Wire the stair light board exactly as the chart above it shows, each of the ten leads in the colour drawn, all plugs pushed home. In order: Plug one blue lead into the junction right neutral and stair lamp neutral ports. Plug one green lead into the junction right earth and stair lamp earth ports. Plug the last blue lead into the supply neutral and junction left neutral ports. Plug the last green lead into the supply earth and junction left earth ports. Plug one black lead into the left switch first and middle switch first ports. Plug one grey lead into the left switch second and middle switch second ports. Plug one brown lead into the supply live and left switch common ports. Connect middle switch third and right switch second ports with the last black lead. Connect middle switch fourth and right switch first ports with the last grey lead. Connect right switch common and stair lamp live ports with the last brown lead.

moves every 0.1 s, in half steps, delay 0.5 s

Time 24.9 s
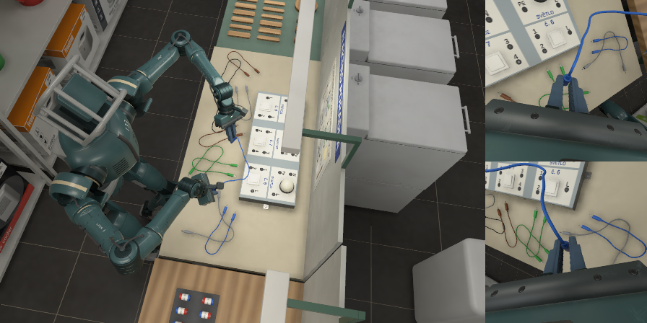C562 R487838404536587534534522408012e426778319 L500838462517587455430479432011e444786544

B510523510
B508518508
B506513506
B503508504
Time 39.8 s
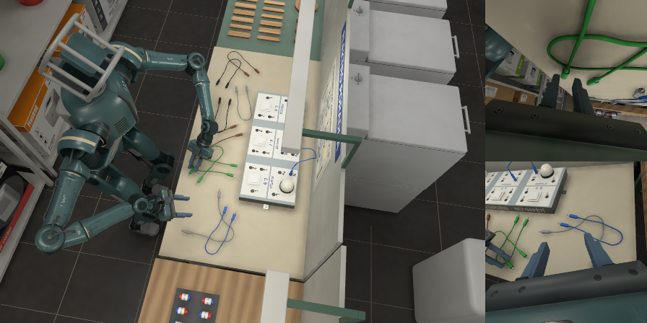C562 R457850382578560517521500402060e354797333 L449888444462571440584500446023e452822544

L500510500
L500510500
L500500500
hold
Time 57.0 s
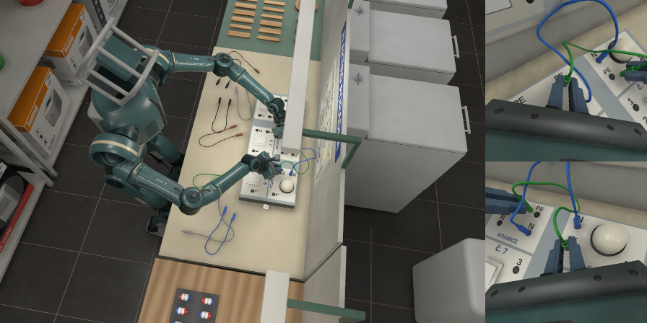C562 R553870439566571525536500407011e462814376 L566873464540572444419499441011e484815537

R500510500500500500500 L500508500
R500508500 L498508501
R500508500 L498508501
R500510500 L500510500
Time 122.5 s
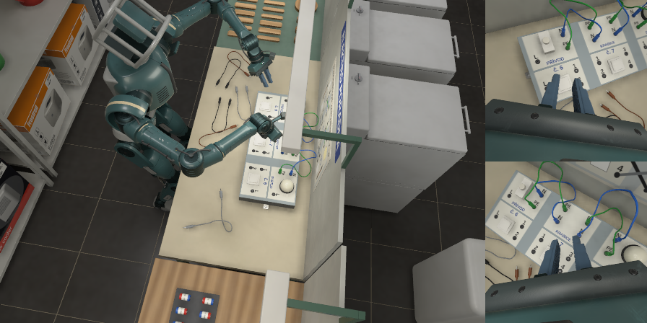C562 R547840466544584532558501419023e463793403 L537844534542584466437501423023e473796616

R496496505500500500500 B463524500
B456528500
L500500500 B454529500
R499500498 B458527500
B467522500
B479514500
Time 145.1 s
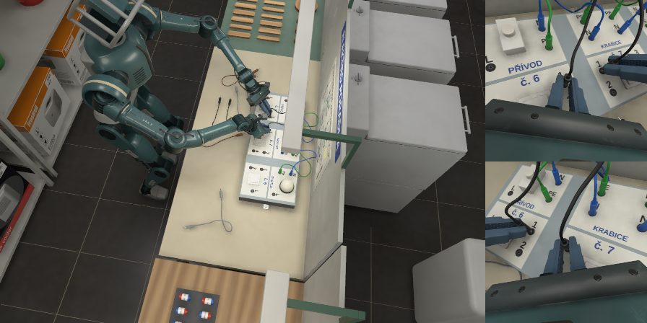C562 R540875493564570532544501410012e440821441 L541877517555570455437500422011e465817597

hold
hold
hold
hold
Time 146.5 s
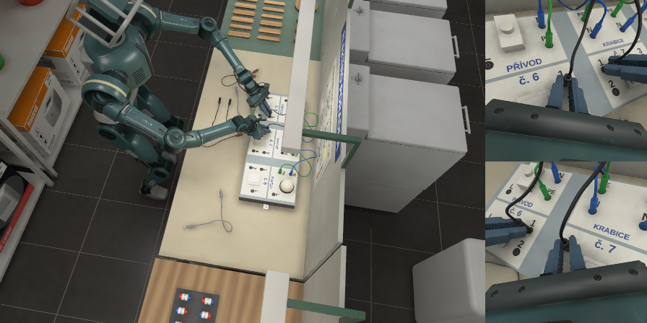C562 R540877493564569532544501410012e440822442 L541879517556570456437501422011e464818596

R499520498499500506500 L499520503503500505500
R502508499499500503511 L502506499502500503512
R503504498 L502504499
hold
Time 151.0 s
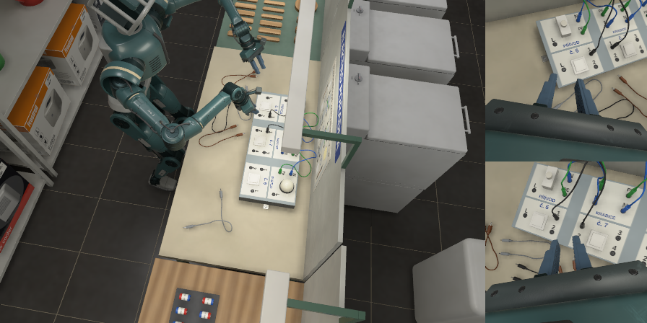C562 R523844501548586517531502405023e445801437 L528844556545582465438501422041e471797643

R473516575510562539500 L471508541493496493500
R475516574515560540500 L473508540493496493500
R475518574521558539500 L474508537495496491500
R477520573526558538500 L474510537495496491500
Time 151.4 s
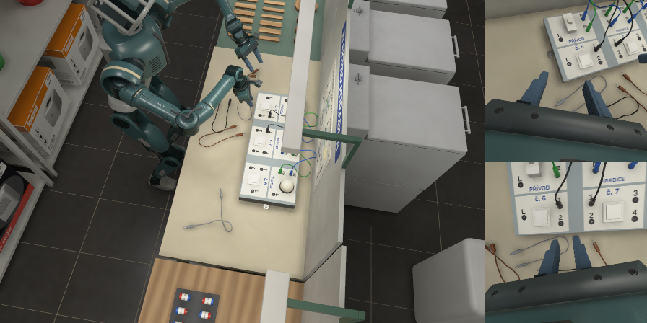C562 R517850519528596496482501402023e457801456 L521846566553576463441501419060e463799654

R477526570531556535500 L474510537495496491500
R477532570536556532500 L475508539495496491500
R476540568539554530500 L475508536495496491500
R477546566542552526500 L475508536493496493500
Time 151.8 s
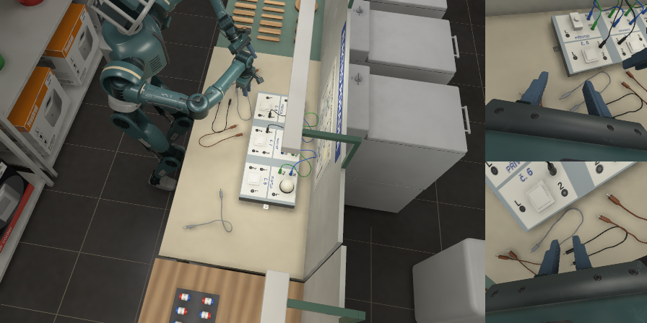C562 R511853535497600503441501420023e463804475 L515848574558571461444501417060e453801663

R478554563544550522500 L476508533494496494500
R480558559544548518500 L479508531496496493500
R484560547537540510500 L482506525497496495500
R487558536529530506500 L486506520498498497500
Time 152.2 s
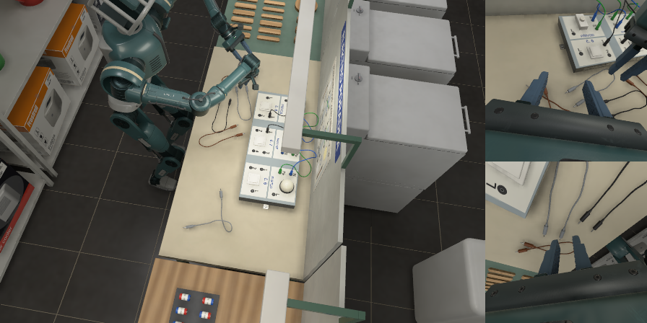C562 R506860549482594530416501447023e462814480 L510849582564566460446501416060e442802670

R491554524518518503500 L491504512
R497546511510508501500 L497502507499500498500
R499532503
R500522500
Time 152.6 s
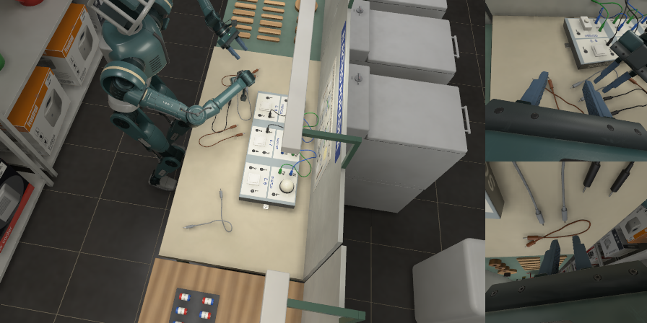C562 R502874562488575565402500482023e455831475 L505851589568561460449500414060e432801674

R500510500 L500500500
hold
hold
hold
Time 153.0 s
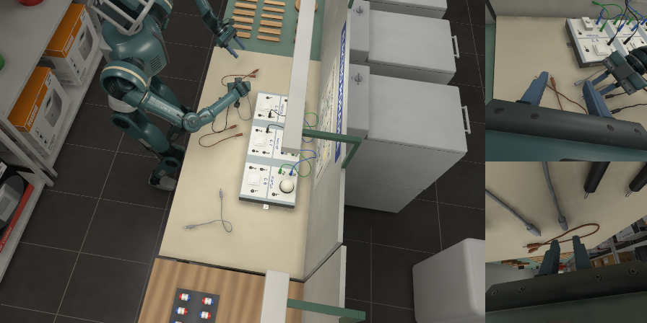C562 R501882564491570570401500487023e450839475 L505851590569560459449500414060e430800675

R499504498500502500500
R499508494500504500500
R498510492500504500500
R499508494500504500500
R501508497
R500510500
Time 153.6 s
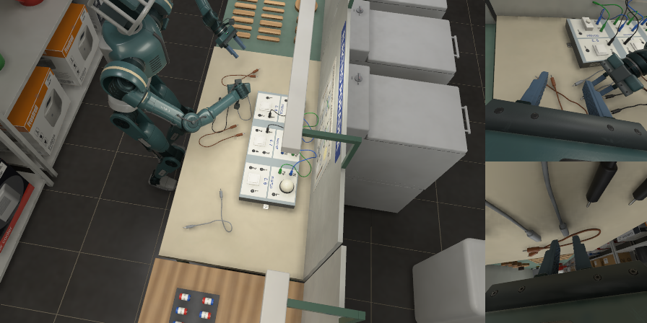C562 R501883564491571570401500487023e450839475 L505851590569560459449500414060e430800675

R500510500
R500510500
R500510500
R500510500
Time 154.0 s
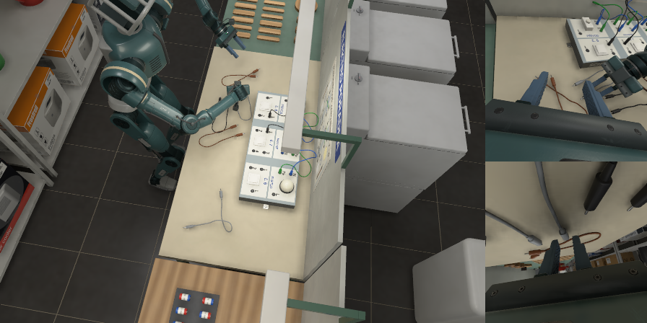C562 R501886563493571570400500491023e449841474 L505851590569560459449500414060e430800675

R500510500
R500510500
R500500500
hold
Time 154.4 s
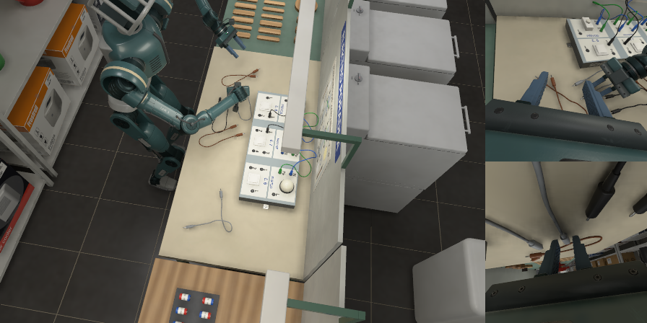C562 R501887563493571570400500490023e448841475 L505851590569560459449500414060e430800675

hold
hold
hold
hold
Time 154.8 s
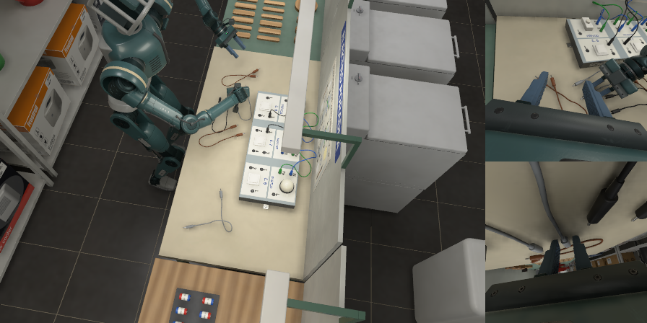C562 R501888563493570571400500490023e448841475 L504851590569560459449500414060e430800675

hold
R500500500499500498477
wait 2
R500500500
R500498500
R500490500
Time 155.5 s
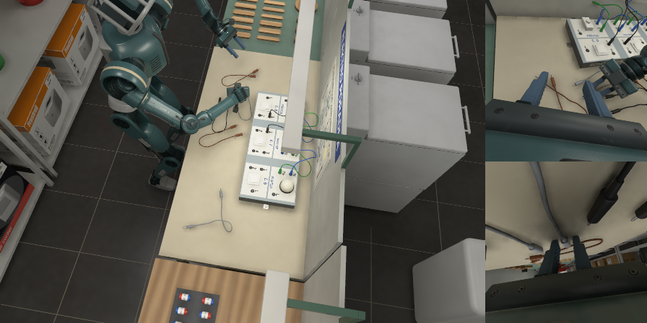C562 R501888563493571570400500490020e448841475 L505851590569560459449500414060e430800675

R500480500
R502464499493494500500
R502448499486486499500
R503434498476474496500
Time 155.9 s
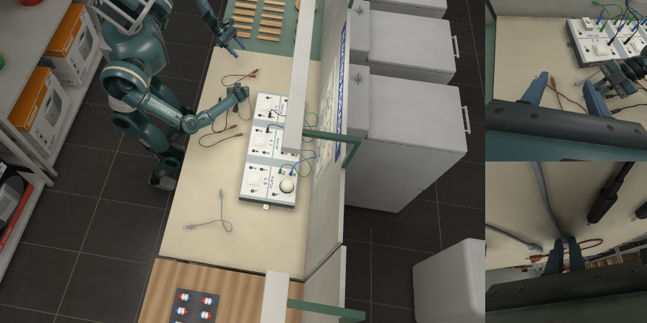C562 R501888563494571570400500490011e448841475 L505851590569560459449500414060e430800675

R504428495467464492500
R507422493459456487500 L501500502
R506422491454448482500
R506422491452444475500 L501502497
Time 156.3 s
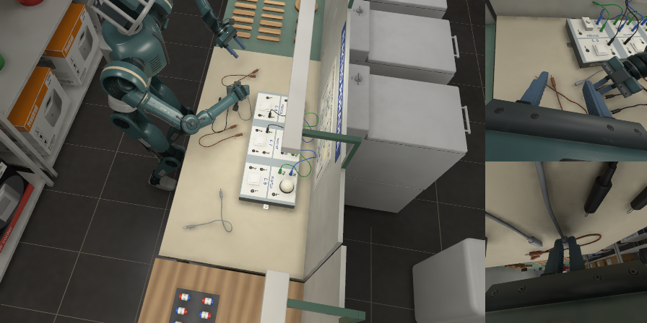C562 R501882562492573567401500488011e452837475 L505851590569560459449500414060e430800675

R508420490456444471500 L499502494
R508418490461444467500 L499504491
R506418491466444464500 L497504488
R506418494472442461500 L498506485500502500500
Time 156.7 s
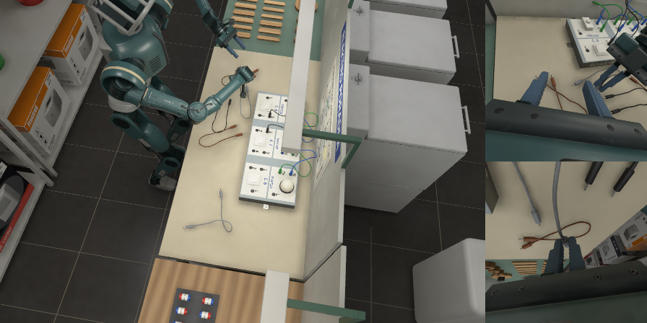C562 R502866561482589542408501460011e462818485 L505851590569560459449500414060e430800675

R506416494475440459500 L496508482
R506414491479440459500 L495510477500504500500
R506414491487440459500 L495510473
R506414494494440459500 L497510469500504500500
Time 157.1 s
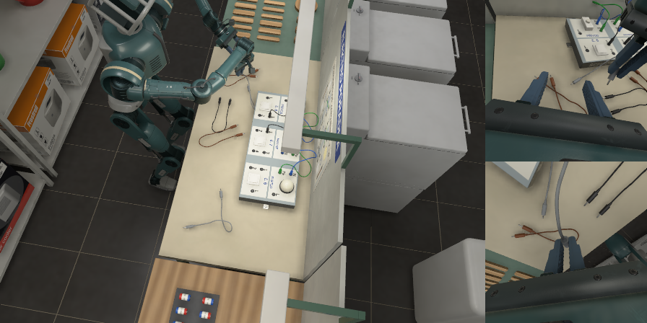C562 R504847559497600503438501422011e465800494 L504852588569560459449500414060e432801675

R504416495497440460500 L496512467500504500500
R504420495500444465500 L496512470500504500500
R504426495504448472500 L495510473
R502432496507452477500 L495508477500502500500
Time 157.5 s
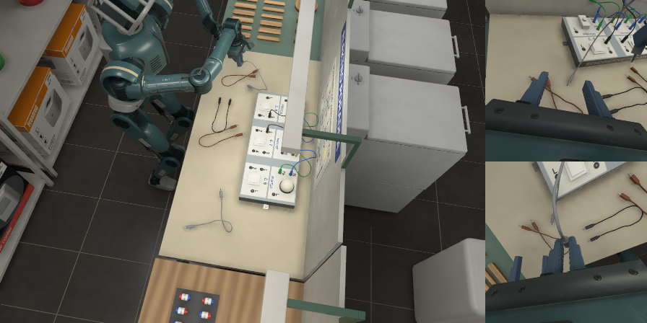C562 R505830558526596493473500404011e464786490 L504854585568560458447500415060e435803673

R502438496507456481500 L496508479
R503442498507458484500 L497508480500502500500
R503444498508460486500 L497506483500504500500
R502450499507466489500 L498506485
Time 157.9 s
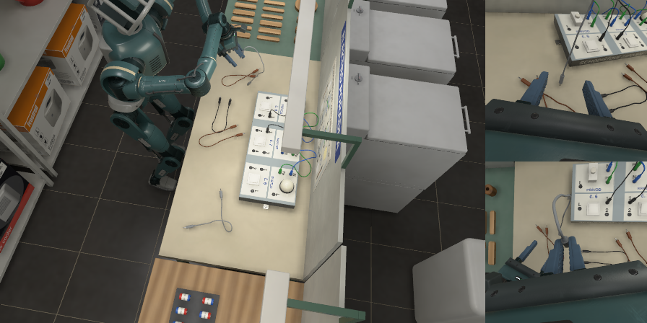C562 R506810557553584512522500402011e462778477 L503856577567560456445500417060e441807670

R502458499506470491500 L497506488
R502470499505478492500 L499504491
R502482499504486495500 L499502494
R500490500
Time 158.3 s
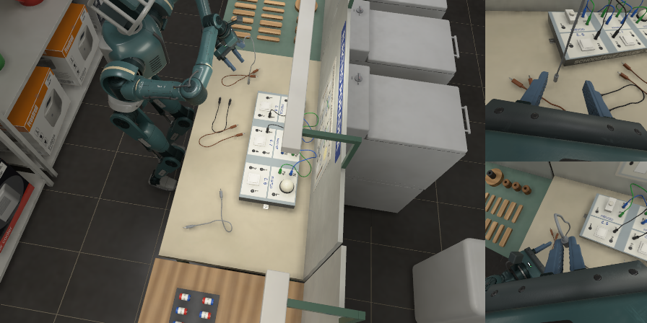C562 R506799556557576531548500413011e460778467 L502858573566560455444500417060e444809668

L500500500500502500500
hold
hold
hold
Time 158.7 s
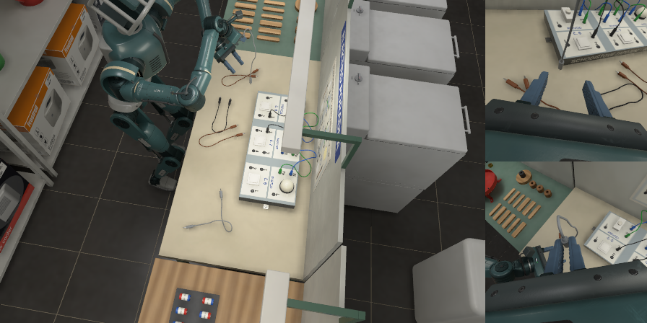C562 R507790556553571546565500424011e459779462 L502859571566560454443500418060e446810667

hold
hold
hold
hold
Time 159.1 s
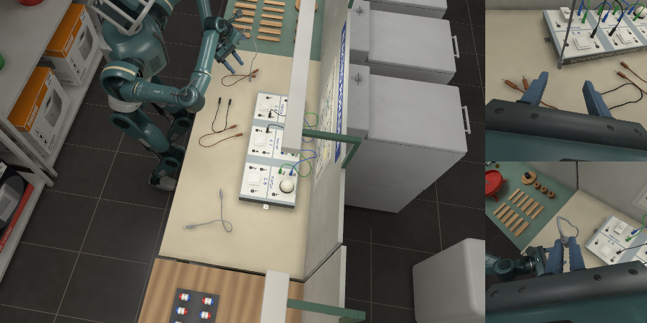C562 R507790555553571547566500425011e458779462 L502859571565560454442500418060e445810667

hold
hold
hold
hold
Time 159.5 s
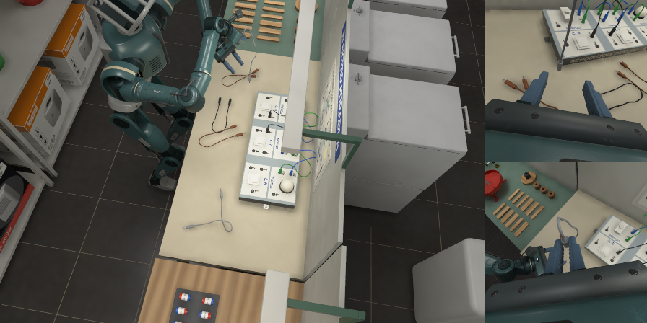C562 R507790555553571547566500425011e458779462 L502859571565560454442500418060e445810667

hold
hold
hold
hold
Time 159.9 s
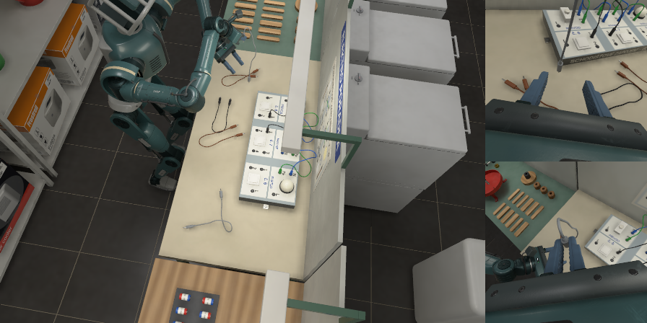C562 R507790555553571547566500425011e458779462 L502859571565560454442500418060e445810667

hold
hold
hold
hold
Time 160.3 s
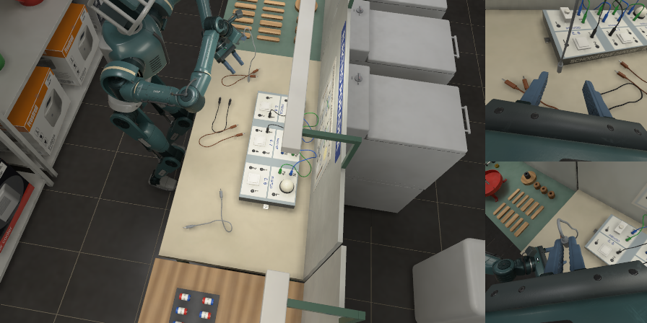C562 R507790556553571547566500425011e458779462 L502859571565560454442500418060e445810667

hold
hold
L508512498502500503480
L516526495505500509500e523500484
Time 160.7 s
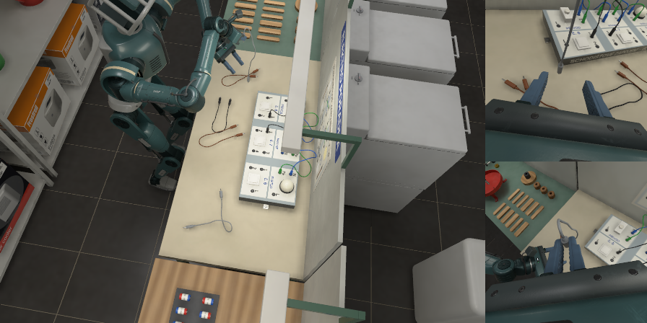C562 R507790556553571547566500425011e458779462 L502859571565560454442500418060e445810667

L525544492510500513500
L534554491512500516500
L538548486508500514500
L538532481505500509500
L529516482
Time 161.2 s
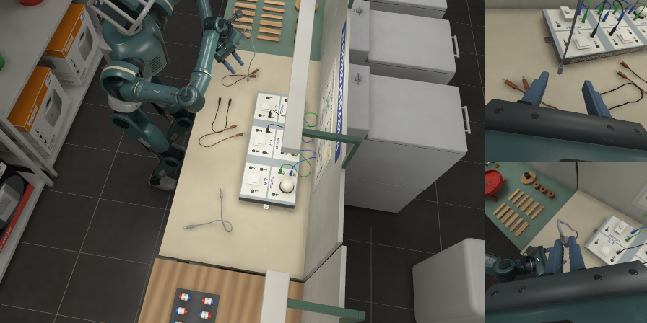C562 R507790556553571547566500425011e458779462 L503861570564562454442500418049e448810665

L518506487501498502460
L509500492
L503500498500500500500
hold
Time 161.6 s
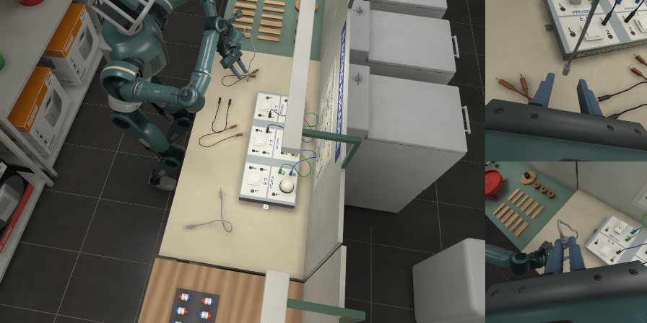C562 R507790555553571547566500425011e458779462 L510871568558571459442500418040e456813658

hold
hold
R499502498 L500498500
R498508489499502503500 L500494504501500502500
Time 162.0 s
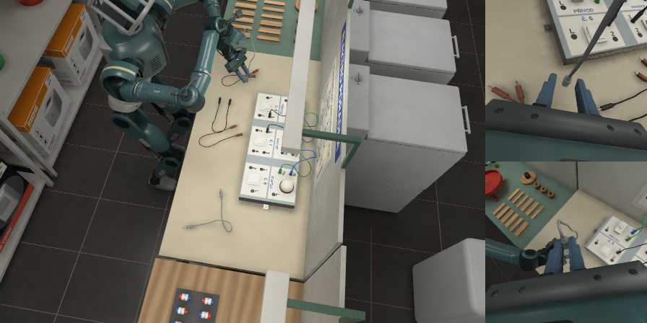C562 R507790556553571547566500425011e458779462 L514872565557572460443500418019e458814656

R499518475499504506500 L500488512501502506500
R498534454499506510500 L498480520502504511500
R495548435500508516500 L498472527501506513500
R495560419503510520500 L498464532502506518500e488456522
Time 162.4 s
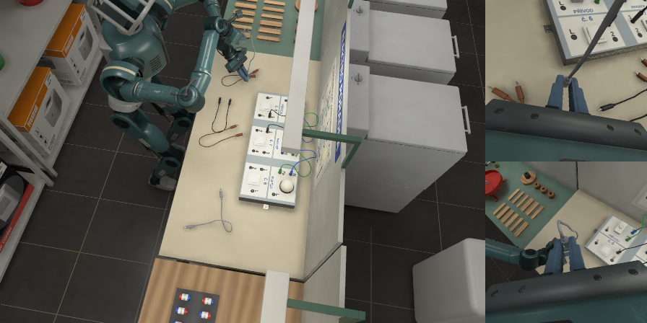C562 R507790555553571547566500425011e458779462 L514872565557572460442500418011e458813656

R494568410502512522500 L498456534503508520500e488450519
R493580413500514523500 L499448529501508521500e489460513
R491588421499514522500 L497442518501508521500e494470509
R491596433500514519500 L497434507501508521500e503472501
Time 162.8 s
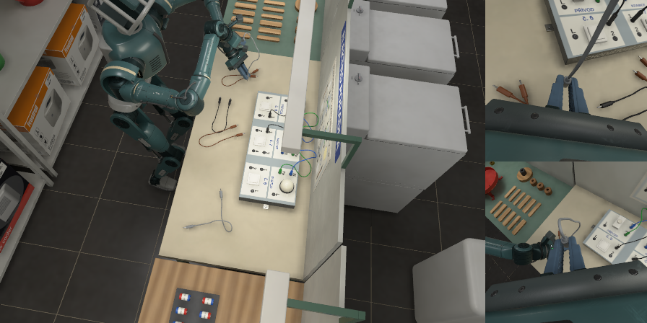C562 R506796548551574545563503422011e456783455 L513869569552575459441497419011e456808659

R492600441500514519500 L495428496502508518500e510472494
R491594451499512517500 L495432491500508516500e514476489
R493582462498510513500 L496440490499506514500e513476487
R496560474498508508500 L499456494499504510500e509482492
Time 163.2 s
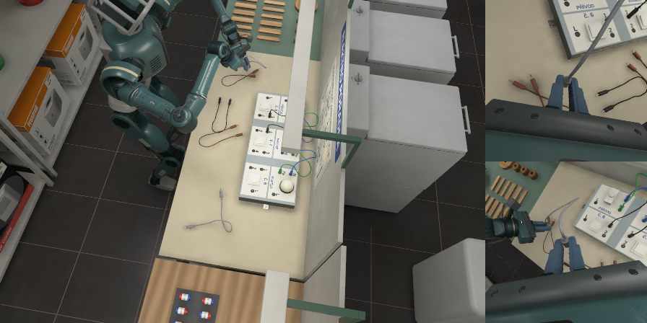C562 R505811530542581541554514417011e449793442 L513859575538582458438489423011e454800662

R497538483499506506500 L500472496500502504500e507494493
R499516491 L501488497499500503500e506500494
L500498500e500498500
L500500500500500500500
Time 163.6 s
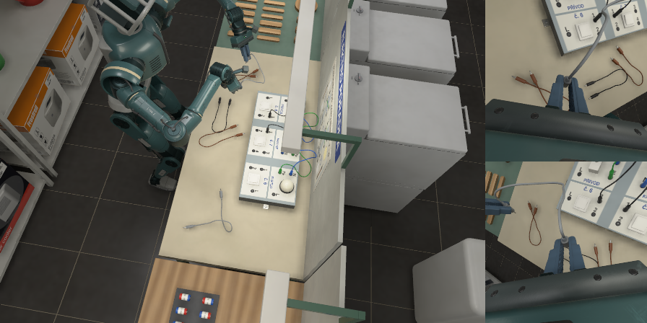C562 R503834517535586537543520412011e443802435 L512843574523587456435480427011e457794660

hold
hold
hold
R503502493 L504502488
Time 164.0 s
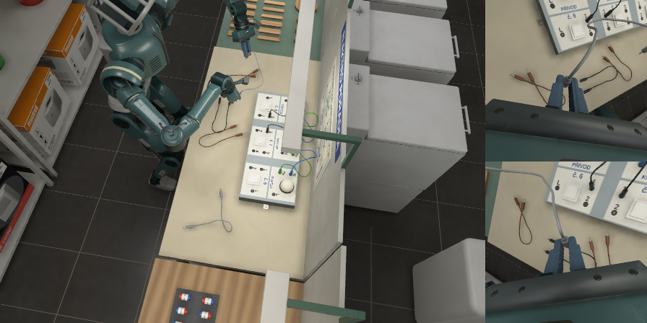C562 R503839514534587535540521411011e442804434 L512839574520587456435478427011e458793659

R508502483500502500500 L507504472
R515504467500504500500 L511508449
R522506456498506501500 L517510428
R528508443498506501500 L522514409500498500500
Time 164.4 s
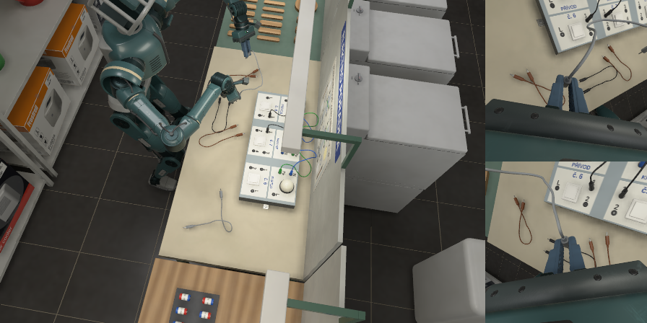C562 R503839514534587535540521411011e442804434 L512839573521587456435479427011e458793659

R533510435497508499500 L524516398
R532516438497508495500 L523522397501498497500
R531526448498506492500 L523530399499500494500
R527538460496504490500 L520542410497500488500
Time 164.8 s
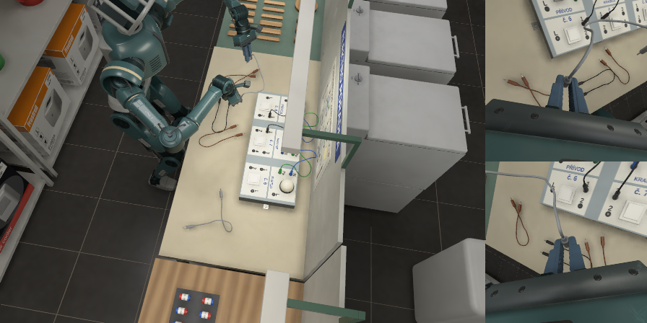C562 R506840508534587534537521410011e440804432 L515840563521587456435479427011e465793652

R524550474496502486500 L516552422495500484500e522520440
R520558487497500480500 L512560436495502480500
R516564495497500476500 L511564449497502476500
R514564501495500473500 L509566461495502473500
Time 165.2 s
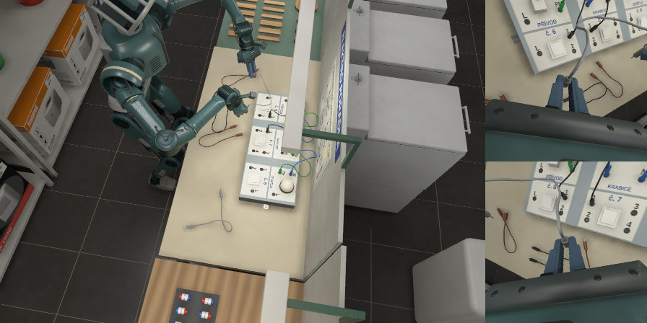C562 R514845494539587531533518407011e436805429 L521847539523587456435481427011e476795634

R514560503496500470500 L508562471494500471500
R515550505498500473500 L511552479496500474500
R516540507499500479500 L514538484496500479500
R519526507499500487500 L515526486496500486500
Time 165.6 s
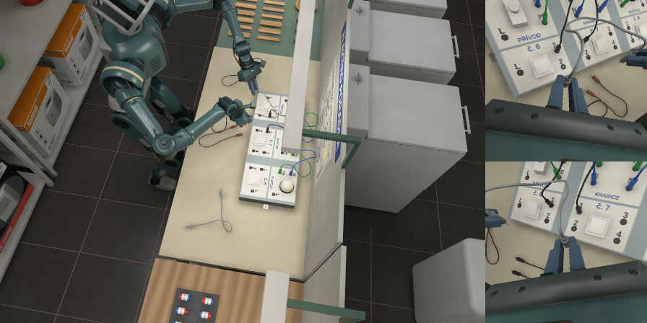C562 R518856492550582528534511407011e432812428 L523858527534582454432488427011e480801622

R517516508499500494500 L513516487
R514508508 L511508491501500497500
R509504504499500498500 L507504493
R506500501
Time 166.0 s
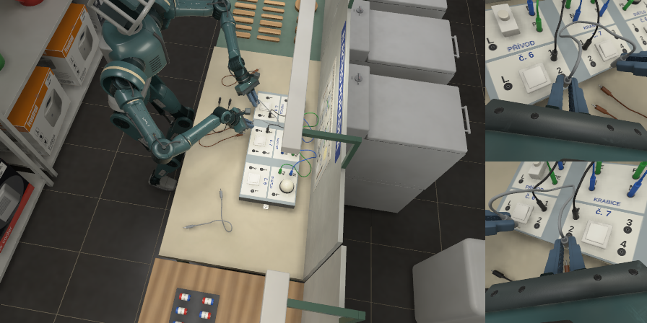C562 R522868493566571526536502407011e429820428 L526870521549572451430499428011e480810619

hold
hold
hold
hold
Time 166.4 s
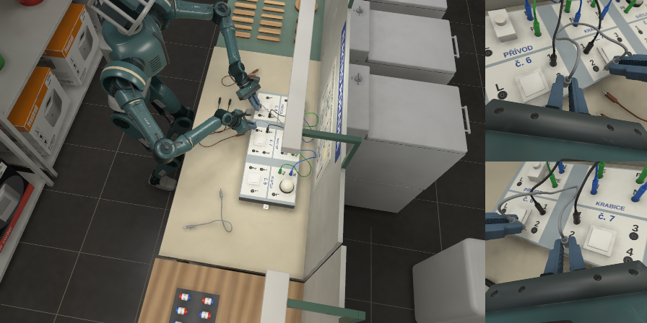C562 R524870494567570526536500407011e431822430 L528872519551571451430500428011e480813616

hold
R503502501 L502502499
R507504500502500499500 L505504497
R508506502 L504508495501500502500
R508506502502500499500 L504508495
R508506502 L504506495501500502500
R506506501502500499500 L504506495
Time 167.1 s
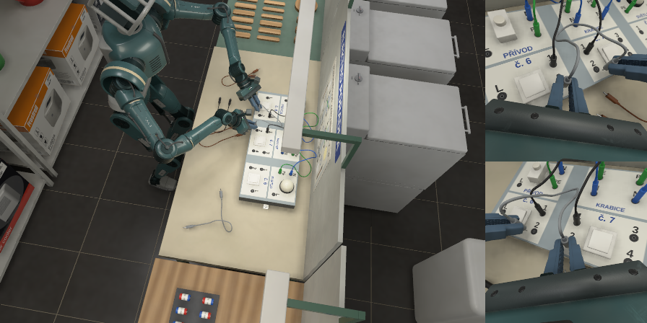C562 R524870494567569526536500407011e431822431 L528872519551571451430500428011e480813616

R503506501 L503508498
R502506499 L502510499
R500508500 L500510500e501498497
R498508501 L500510500
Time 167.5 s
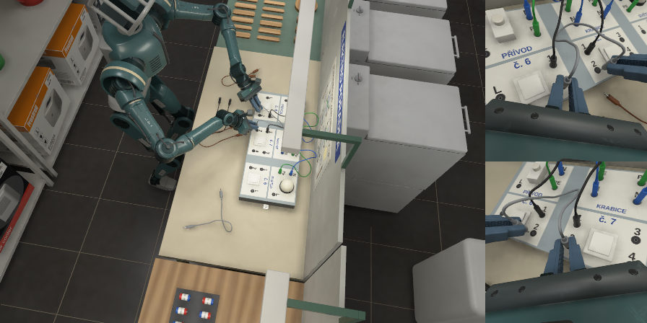C562 R526871494568569527536501407011e432823432 L529873519550572452430500428011e480813614

R500508500 L500508500
R500508500 L500508500
R500508500 L500508500
R500510500 L500510500
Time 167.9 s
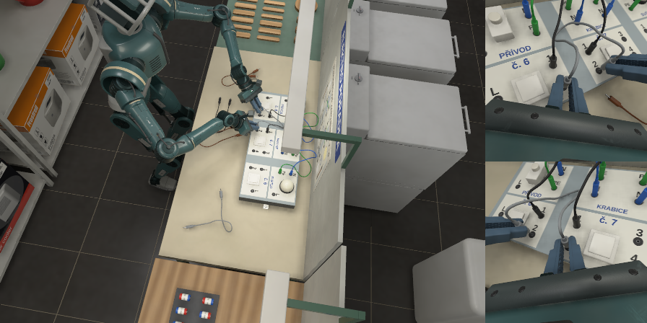C562 R527872494568568527536501407011e432824432 L529875518550572452430500428011e480814613

hold
hold
R500502500 L502500499
hold
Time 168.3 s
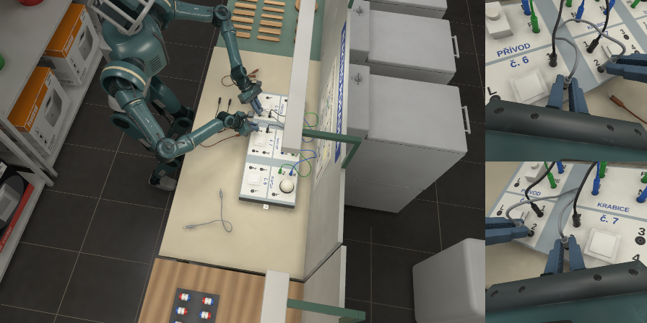C562 R527873494568568527536501407011e432824432 L529877518550572452431500428011e480814613

hold
hold
hold
hold
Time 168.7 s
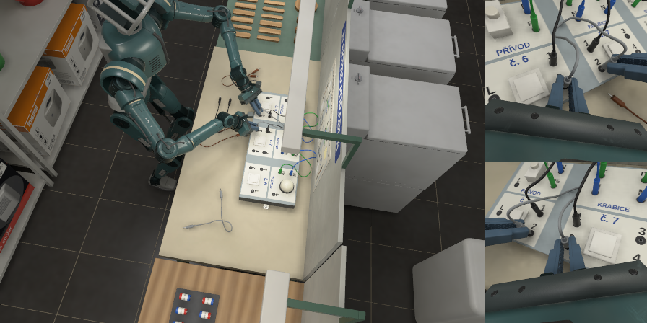C562 R527873494568568527536501407011e432824432 L529877518550572452431500428011e480815613

R500512500 L500508500500500500500
R500522500499500503500 L500518500
R497528499 L498524501501500502500
R497526499499500506500 L499524503504500502500
R496532498 L498530504505500504500
R496536498498500508500 L498534504
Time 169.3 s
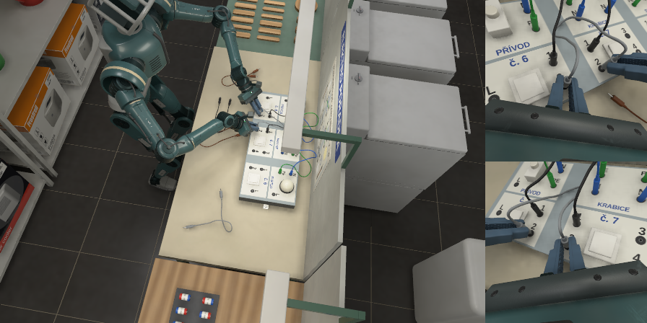C562 R527874494568568527536501407011e432824432 L529878518550572452430500428011e480815612

R493540497 L499532506
R493536497496500509500 L497534507504498507500
R493536497
hold
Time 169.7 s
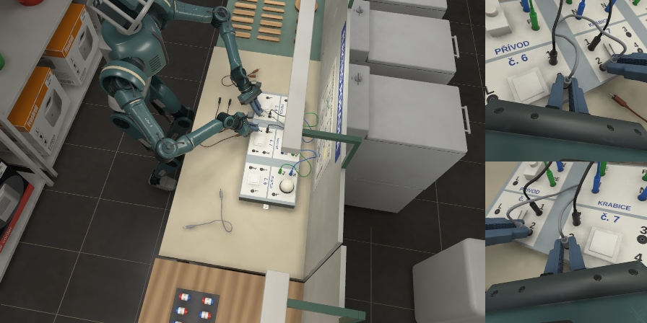C562 R527875494569568527536501407011e432825433 L529879518550572452430501428011e479816612

hold
R499518498499500506500 L499520503503500505500
R502504499501500502512 L502508499502500503512
R504500500 L502506499501500502500
L502504499
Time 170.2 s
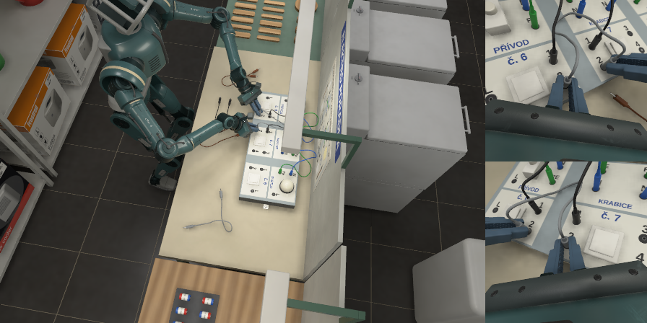C562 R527876494569568527536500407011e432826433 L529879518551571452430501428011e479816612

hold
R497496499
R494496499 L498496504
R491490496 L493490507
R481482493 L485480514
